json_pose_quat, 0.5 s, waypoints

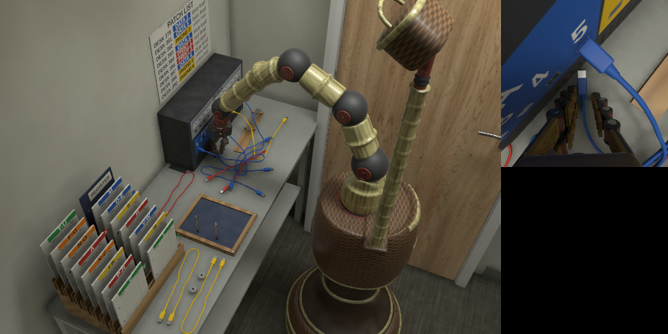R 652 -228 824, 15 -15 -98, -84 -54 -5, 22. Camera 165 1292 2308, 16 -69 -71, -98 -22 0
{"arm": {"position": [0.652, -0.228, 0.824], "rotation": [0.028, 0.872, -0.478, 0.102], "gripper": 0.022}}

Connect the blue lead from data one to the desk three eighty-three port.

{"arm": {"position": [0.656, -0.233, 0.823], "rotation": [0.028, 0.872, -0.477, 0.103]}}
